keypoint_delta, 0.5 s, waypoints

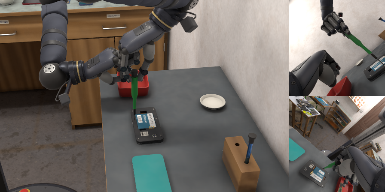R -24 465 781, -6 100 2, -97 -5 -25, 1, tips 16 37 124, 16 62 125, 7 45 63, -10 43 56, -22 42 51. L -29 528 894, 85 49 20, -51 86 5, 0, tips 21 -44 81, 17 -48 124, 6 -44 74, -10 -40 66, -23 -38 60. Base. Camera 1489, 0 56 83, 100 1 0

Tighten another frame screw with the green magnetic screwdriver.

R499502501496500499505501501t502517494i502482493m500500500r500499500l501499501 L500500500t500500500i500500501m500500501r500500500l500500500 B500500500
